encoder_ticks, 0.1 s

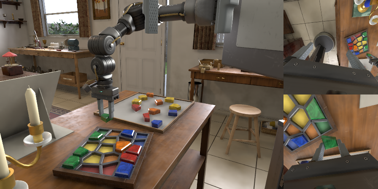R joints 91 45 -120 93 -61 -1 -93, 513 -383 79, 0 0 -100, 76 -65 0, 43. L joints 147 19 -124 125 -49 37 -137, 401 148 418, 0 0 -100, 49 -87 0, 110. Torso joints 785. Base. Camera 506 419 406, -17 -94 -29, -98 18 0
3081,2565,684,3105,1354,2039,993,43,3724,2263,641,3472,1488,2474,490,110,785,0,0,2048

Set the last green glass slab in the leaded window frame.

3068,2503,685,3079,1368,2041,924,33,3725,2263,642,3473,1488,2474,492,110,785,0,0,2048
